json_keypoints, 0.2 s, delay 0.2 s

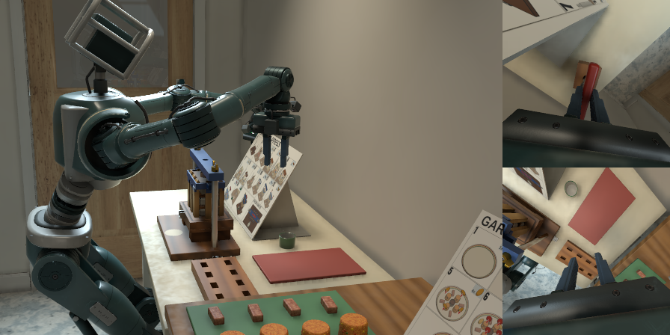R 441 -318 301, 0 -1 -100, 77 -64 1, 32. L 614 375 127, 0 0 -100, -46 89 0, 16. Base. Camera -41 -1652 658, 29 92 -26, 96 -29 3
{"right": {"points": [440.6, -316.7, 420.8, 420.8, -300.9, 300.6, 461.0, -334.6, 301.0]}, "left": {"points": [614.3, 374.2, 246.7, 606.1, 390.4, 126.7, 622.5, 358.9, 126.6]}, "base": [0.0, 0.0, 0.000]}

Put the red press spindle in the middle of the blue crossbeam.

{"right": {"points": [440.5, -316.9, 420.8, 420.8, -301.0, 300.6, 460.9, -334.7, 301.0]}, "left": {"points": [600.6, 364.3, 344.3, 595.0, 377.5, 224.3, 606.6, 351.9, 224.3]}, "base": [-0.1, -0.1, 0.000]}
